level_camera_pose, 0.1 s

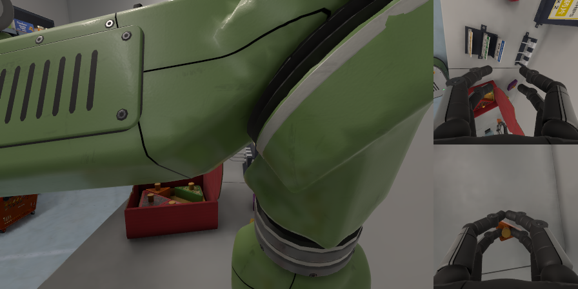R 70 229 190, 10 93 36, 97 -1 -23, 0, tips 18 -7 146, 18 6 146, -18 14 147, -18 -13 146. L -147 55 939, 52 85 -10, 85 -50 17, 46, tips 18 31 146, 18 -31 146, -18 -31 146, -18 31 146. Base. Camera 1083, 0 23 97, 100 -1 0
R517557297510593536597499477000t500500500i500500500m500500500r500500500 L463514485552585490585450517046t500500500i500500500m500500500r500500500 B500500500

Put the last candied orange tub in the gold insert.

R510554309509593537597500477000t500503499i500497498m500495498r500505498 Li500501500m500501500r500499500
